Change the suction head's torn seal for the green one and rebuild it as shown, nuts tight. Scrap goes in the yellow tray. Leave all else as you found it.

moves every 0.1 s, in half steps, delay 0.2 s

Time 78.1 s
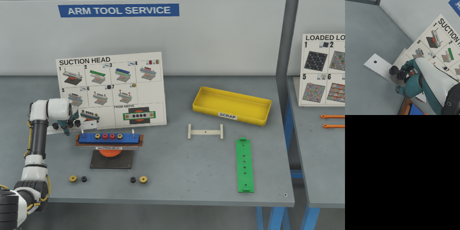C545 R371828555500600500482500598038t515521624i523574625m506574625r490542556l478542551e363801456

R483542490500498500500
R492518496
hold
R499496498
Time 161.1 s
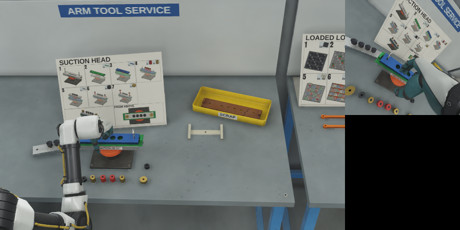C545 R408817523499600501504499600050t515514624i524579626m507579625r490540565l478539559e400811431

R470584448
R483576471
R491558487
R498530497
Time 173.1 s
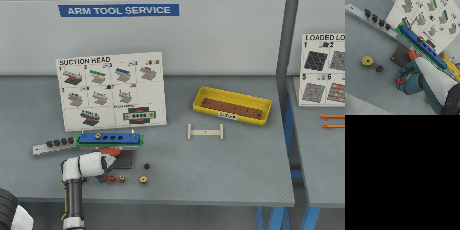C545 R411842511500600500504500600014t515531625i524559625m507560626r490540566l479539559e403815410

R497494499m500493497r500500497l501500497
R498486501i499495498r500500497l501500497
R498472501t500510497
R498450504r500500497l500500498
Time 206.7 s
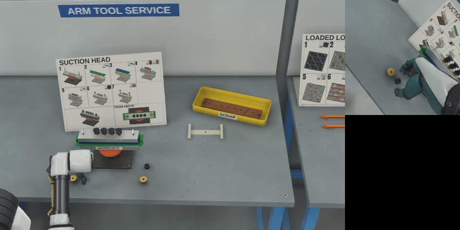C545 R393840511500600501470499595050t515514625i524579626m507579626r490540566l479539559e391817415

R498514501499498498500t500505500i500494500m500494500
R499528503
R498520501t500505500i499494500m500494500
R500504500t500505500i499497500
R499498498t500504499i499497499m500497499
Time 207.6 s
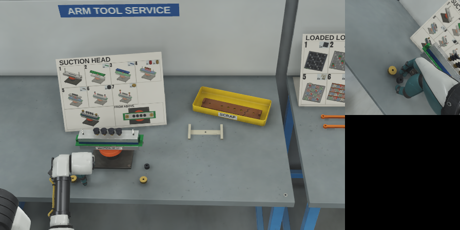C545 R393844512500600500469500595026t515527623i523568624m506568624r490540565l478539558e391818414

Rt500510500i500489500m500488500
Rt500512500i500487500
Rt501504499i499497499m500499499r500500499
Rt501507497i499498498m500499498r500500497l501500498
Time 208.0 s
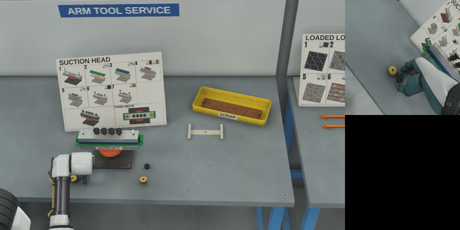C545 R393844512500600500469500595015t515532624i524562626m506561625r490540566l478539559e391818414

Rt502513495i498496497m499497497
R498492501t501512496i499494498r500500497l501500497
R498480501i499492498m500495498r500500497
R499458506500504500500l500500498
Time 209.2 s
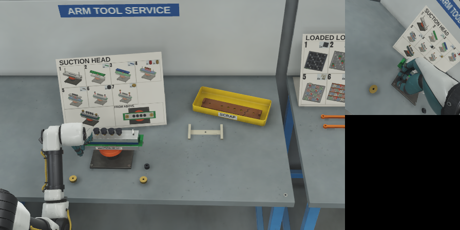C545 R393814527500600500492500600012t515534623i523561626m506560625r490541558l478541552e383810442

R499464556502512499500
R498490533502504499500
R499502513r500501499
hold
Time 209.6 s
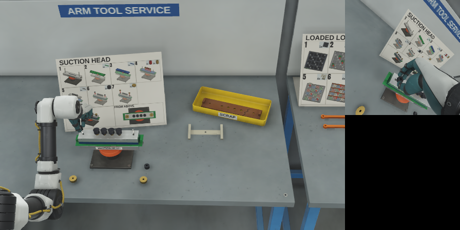C545 R393804541500600500504500600011t514534624i524561625m506559625r490542557l478542551e378801455

R498502497
hold
hold
hold
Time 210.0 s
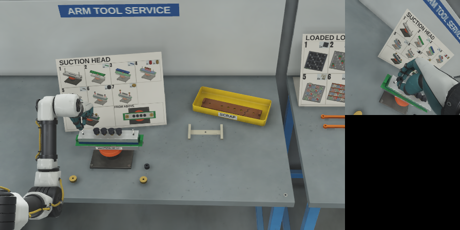C545 R393805542500600500504500600011t514534624i524561625m506559625r490542556l478542551e378802455

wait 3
R498494497
hold
R498496497
hold
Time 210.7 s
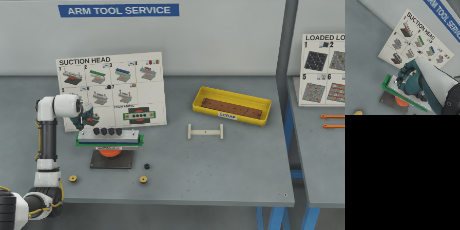C545 R393805541500600500504500600011t514534624i524561625m506559625r490542556l478542551e378802455

hold
R499502498
R501506497
R501508497
R498506497
R498504497
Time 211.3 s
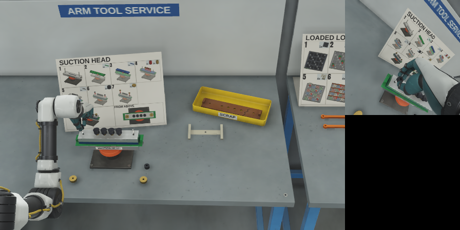C545 R394806541500600500504500600011t514534624i524561625m506559625r490542556l478542551e378803454

R496504498
hold
hold
R499496498
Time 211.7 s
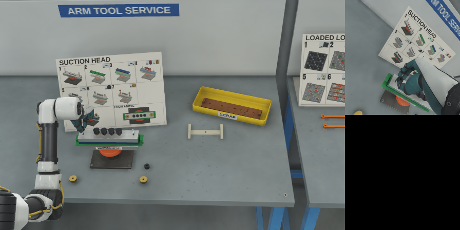C545 R394808541500600500504500600011t514534624i524561625m506559625r490542556l478542551e378803453

hold
R499498498
R499510498
R498522497
R498522497
R496516498
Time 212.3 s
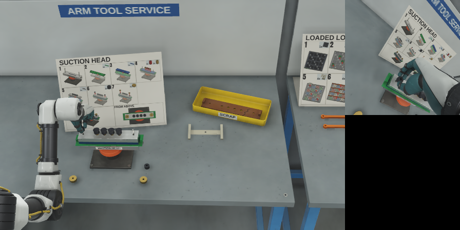C545 R394810541500600500504500600011t514534624i524561625m506559625r490542556l478542551e378804452

R497508499
hold
hold
Rt501509498i499493498m500497499
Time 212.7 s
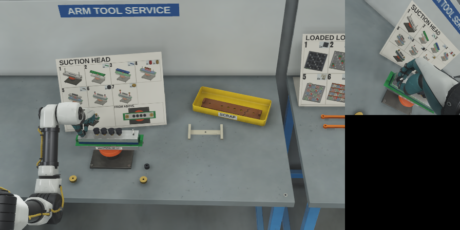C545 R394813541500600500504500600011t514534624i524561625m506559625r490542556l478542551e378805451

R499500498t500503499i500498499m500499499
Rt500499500i500501500m500501500
R498498497t500497500i500504500m500504500
Rt500496500i500506500m500505500
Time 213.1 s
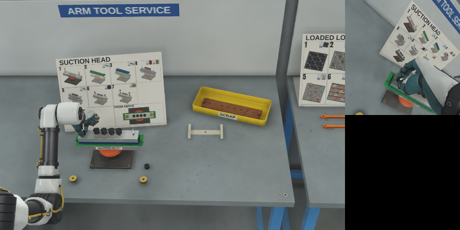C545 R394813541500600500504500600013t514533624i524561625m506559625r490542556l478542551e378805451

R496494498t501490500i500510500m500511500r500500503l501498502
R497484499t501492500r500499504l500499503
R502472499i500505500r500498507l501498506
R523462499500504500500i500501500r500500504
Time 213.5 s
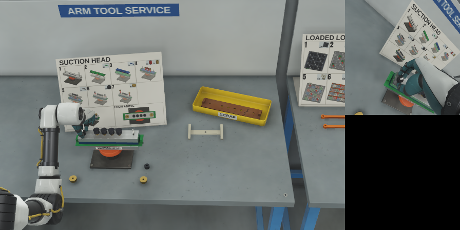C545 R394813541500600500504500600027t515526624i524569625m506568625r490542557l478541552e378805451

R549454498500508500500i500499500r500500504l500500502
R576452495500514500500m501500500r500500502l500500502
R593454491500520500500
R600458484500526500500r500500502
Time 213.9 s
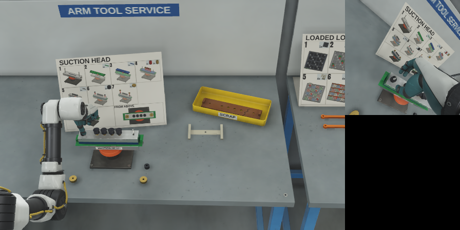C545 R401806541500600500508500600034t515523624i524571625m506572625r490541563l478540557e387801454

R598466478500530500500r500500502l500500501
R599476472500532500500l500500501
R599490468500532500500r500499501
R594514464501532497500
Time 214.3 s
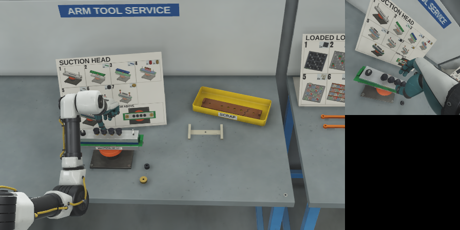C545 R422798538500600500528500596034t515523624i524571625m507572625r490541566l478539559e404797452

R584538460501532497500
R571560462500534500500
R555578468500534500500
R537592475499530498500
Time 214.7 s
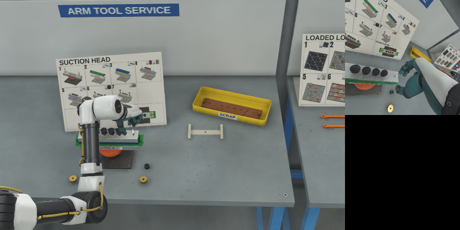C545 R442804531500600500550500587034t515523624i524571625m507572625r490540566l478539559e417797441

R524598482501528497500
R513602487502524499500
R506598491500520500500
R503578493500514500500
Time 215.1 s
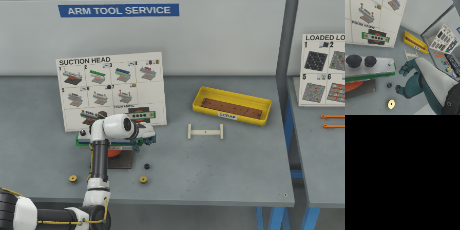C545 R450824526500600500568500574034t515523624i524571625m507572625r490540566l478539559e414803433

R499554496
R498526497501502497500
hold
R497496499
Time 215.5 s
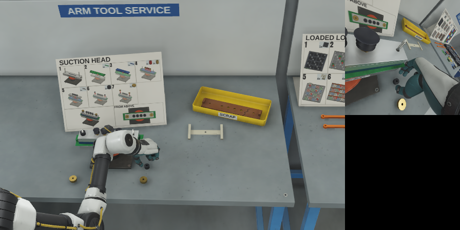C545 R451840525499600500573501568034t515523624i524571625m507572625r490540566l478539559e410806432

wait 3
R499496498
R499498498
R499512498
R499526498500502500500
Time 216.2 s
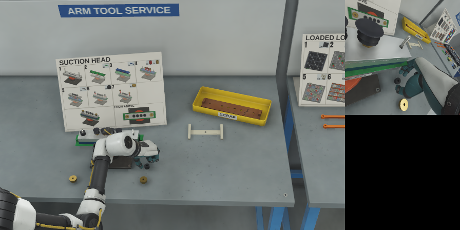C545 R451840525500600500574500568034t515523624i524571625m507572625r490540566l478539559e410806432

R498520497
hold
hold
hold
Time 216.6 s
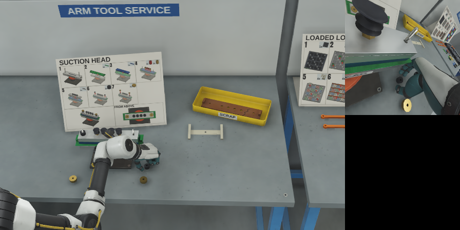C545 R451845525500600500574500567034t515523624i524571625m507572625r490540566l478539559e409806432

Rt500505500i500494500m500495500
Rt500511500i500488500m500489500
Ri500488500m500489500
Rt500510501i500494500m500490501
Rt500502500i500496499m500495500
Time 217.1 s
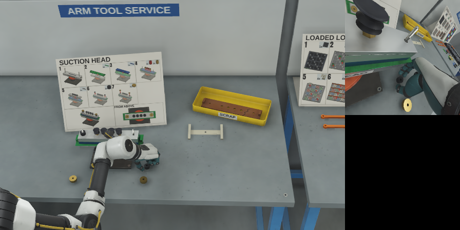C545 R451845525500600500574500567020t515529624i524563626m507565625r490540566l478539559e409806432

Rt500500499i499497499m500499499
Rt501506497i499494498m499498497r500500498l501500499
Rt501511496m499497497r500500497l501500497
R497494499m500497499
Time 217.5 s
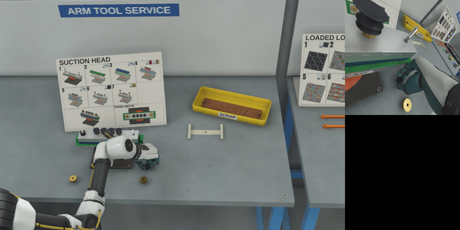C545 R451844525500600500574500567014t515531624i524559625m507560625r490540566l478539559e409806432

R497484499i499495499r500500497
R498470501500498500500i498494498m500497499r500500497l501500498
R506448508500490500500t502509498m500496499l501500498
R511428519500478500500m499495498r500500497l500500498
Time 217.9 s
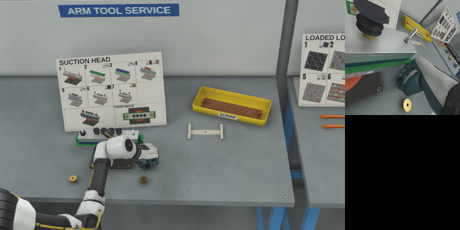C545 R451843525500600500574500567012t514533623i524559626m507560625r490540563l479539556e409806432

R517412537501462502500r500500497l500500498
R516406549501448502500t502510497l500500498
R502400554500438500500t502512497i499493498r499501497l500501498
R485398549500434500500t502513496i499492498
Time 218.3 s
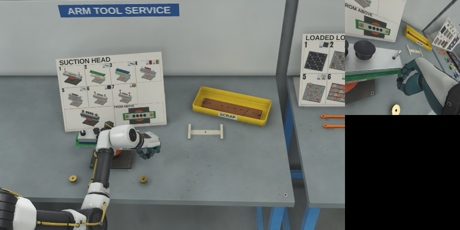C545 R454828531500600500559500581012t515533624i524559625m506559624r491540559l479539554e417798438

R456406532500440500500m500495498l500501499
R438418515503448501500t502514496i498490497m500494498r500501499l500501499
R437448499503466501500
R451472492500482500500
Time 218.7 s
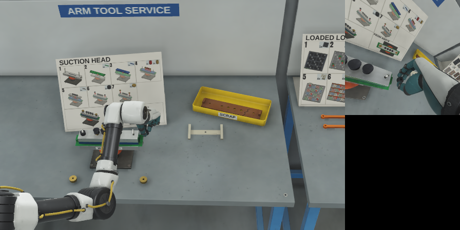C545 R449809540500600499517501598011t515533624i524559626m506559624r490541557l479541552e420790447

R473496492498492501500r500502499l500501499
R491504497
hold
hold
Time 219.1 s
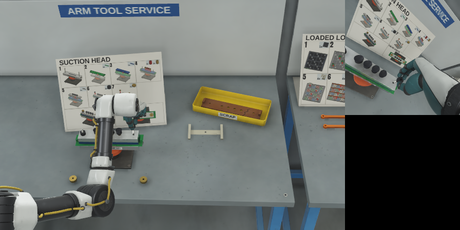C545 R441804539500600500504500600011t515533624i524558626m506559625r490542556l478542551e419790447

hold
hold
hold
R498504497
R498508497
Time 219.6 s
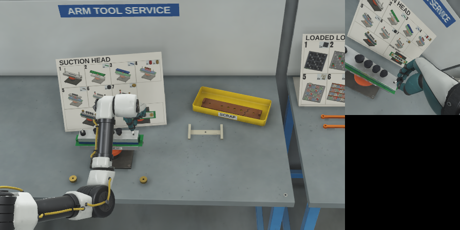C545 R441805539500600500505500600011t515533624i524558626m506559625r490543556l478542551e419790447

R498508497
R497506499
R497506499t501514496
R496504498
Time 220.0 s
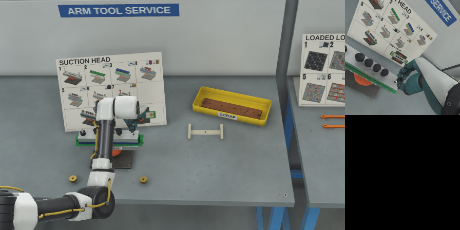C545 R441807539500600500505500600011t515533624i524558626m506559625r490543556l478542551e419791446

hold
hold
R499496498
hold
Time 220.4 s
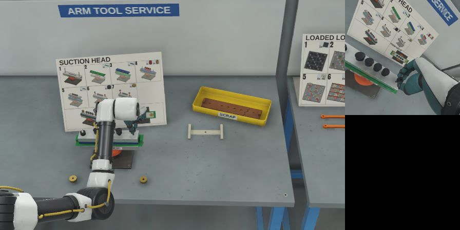C545 R441808539500600500505500600011t514533624i524558626m506559625r490543556l478542551e419792446

R499498498
R497508499
R498520497
R498522497
R498516497
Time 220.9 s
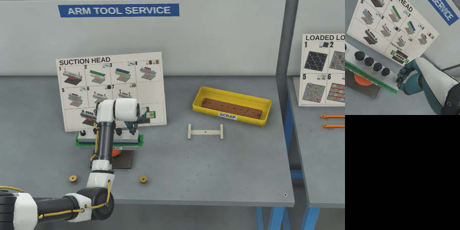C545 R441811539500600500505500600011t514533624i524558626m506559625r490543556l478542551e418793445

R496508498
hold
R499498498
R499498498
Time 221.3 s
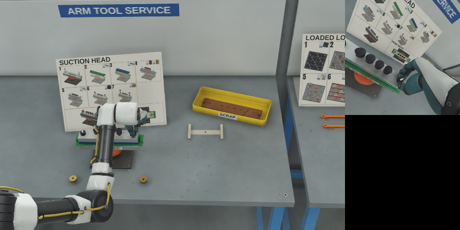C545 R441813539500600500505500600011t514533624i524558626m506559625r490543556l478542551e418793444

Rt502511497i499493498m500496499
Rt501504499i500498499m500499499
R499500498t500499500i500501500m500501500
Rt500497500i499503500m500503500
Rt500495500i500505500m500505500
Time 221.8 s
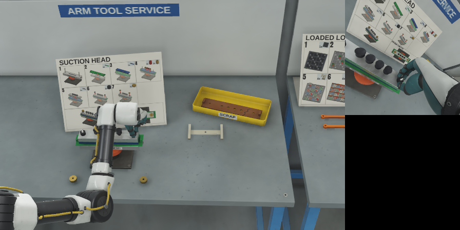C545 R441813539500600500505500600012t514532624i524558626m506559625r490543556l478542551e418793444

Rt501484500i501519499m500518500r500498504l500498503
R497494499t501484500i500522499m500515500r500499504l500499503
R496484498t501489500i500521499r500498507l501498506
R501474497t501498500i499507500m501502501l501499503
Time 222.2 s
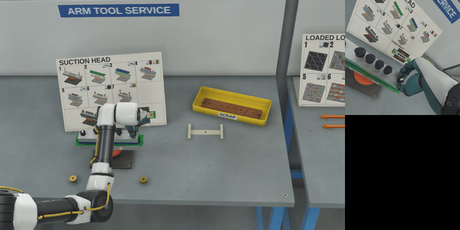C545 R441814539500600500505500600031t514523625i524568625m506570625r490542558l478541552e418793444

R518472491i500497500m501500500r500500504l501498504
R536480478t500502500i500494501r500500502
R553496457i500495501r500500502l500499502
R561514437t500501500l500500502
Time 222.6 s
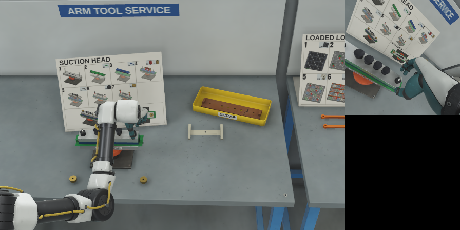C545 R443810538500600500505500600046t515517624i524579625m507576625r490541563l479539557e422791443

R548532424r500500502
R526548420
R499562423
R482570430
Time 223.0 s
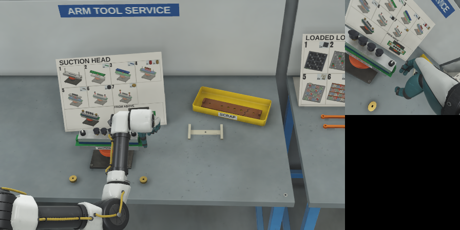C545 R455815525500600500504500600043t515518624i524576626m507576625r490541566l479539559e436787423

R471576442
R470578452
R477566470500500500500
R486546486
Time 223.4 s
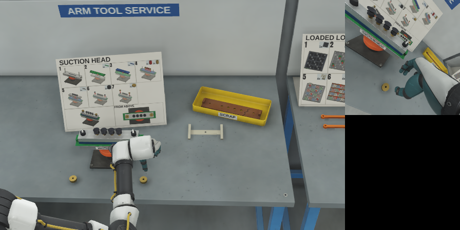C545 R451831511500600500504500600043t515518624i524576626m507576625r490541566l479539559e440787406

R492524496
R496508498
hold
hold
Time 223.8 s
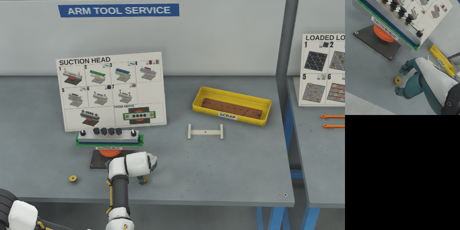C545 R449840508500600500504500600043t515518624i524576626m507576625r490541566l479539559e437790404

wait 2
R498496501
hold
R498498501
hold
R498496501
hold
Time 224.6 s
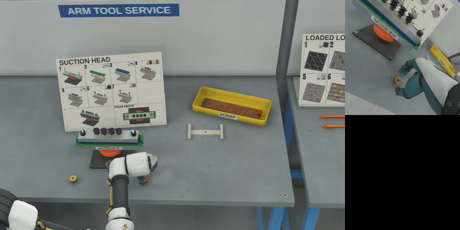C545 R449840508500600500504500600043t515518624i524576626m507576625r490541566l479539559e437791405

R497500499t500505500i500494500m500495500
R496514501
R496526501t500505500i500493499
R497518499t500504500i500493499m500495500
R497504499t500504500i500494500
